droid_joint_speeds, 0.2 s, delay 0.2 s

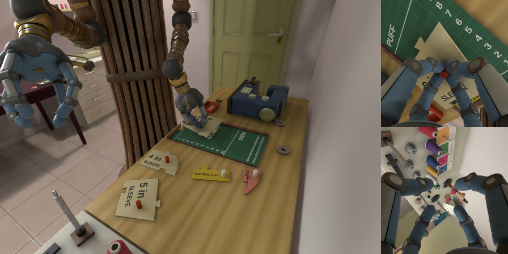R joints 42 -16 -39 122 0 -63 0, 641 -188 375, 74 7 -67, 67 -18 72, 60, tips 0 -40 179, 39 0 179, 0 39 179, -39 0 179. L joints -12 -25 -6 101 -24 -80 148, 328 244 83, 7 36 -93, 58 -77 -25, 10, tips 0 15 178, 14 0 178, 0 -15 178, -16 -1 179. Torso joints 686. Base. Camera 1058 36 557, -82 18 -55, 24 97 -5

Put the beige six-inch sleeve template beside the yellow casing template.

[0.00, -0.01, 0.01, 0.01, 0.00, 0.00, -0.01, 0.69, 0.000, 0.000, 0.000, 0.000, 0.000, 0.000, 0.000, 0.000, 0.000, 0.000, 0.000, 0.000, 0.03, 0.03, -0.02, -0.13, 0.00, 0.06, 0.10, 1.00, -0.005, -0.002, -0.004, 0.000, 0.000, 0.000, 0.000, 0.000, 0.000, 0.000, 0.000, 0.000, 0.000, 0.000, 0.000, 0.00]
